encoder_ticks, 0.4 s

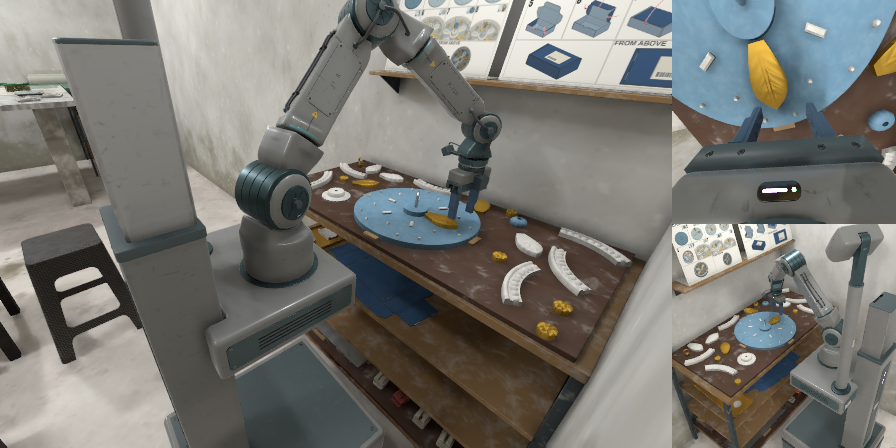R joints -11 35 -33 104 24 48 -118, 549 -121 79, 1 0 -100, 99 -11 1, 62. Torso joints 403. Base. Camera -199 -502 458, 55 68 -49, 78 -62 2
1922,2442,1670,3228,2326,2599,709,62,403,0,0,2048

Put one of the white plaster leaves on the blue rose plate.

2005,2529,1633,3079,2372,2690,819,65,403,0,0,2048
